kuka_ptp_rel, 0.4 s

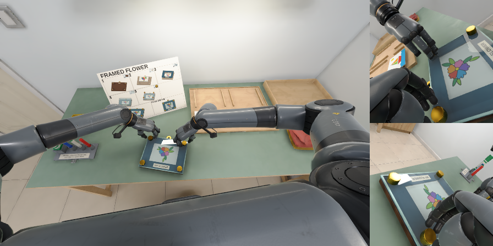R joints 47 54 -80 108 87 -39 -47, 426 -60 805, 2 1 -100, -15 99 0, 30, tips 17 23 124, 26 70 124, 6 70 124, -13 40 65. L joints 49 56 -76 97 101 -43 -58, 489 118 809, -1 1 -100, 5 100 1, 30, tips 17 -23 124, 26 -70 125, 6 -70 125, -13 -40 66. Torso joints 728. Base. Head -9 57. Camera 120 -11 1469, 54 -8 -84, -16 -99 0

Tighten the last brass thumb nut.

R: PTP_REL {A1 5.68, A2 -9.96, A3 1.38, A4 -13.13, A5 13.88, A6 -22.99, A7 -35.01}
L: PTP_REL {A1 -11.56, A2 3.70, A3 2.05, A4 10.07, A5 -45.09, A6 11.01, A7 57.93}
L: GRIP(29.8)
L: SET_ring({ring_x 0.2, ring_y 0.2, ring_z 1.0})
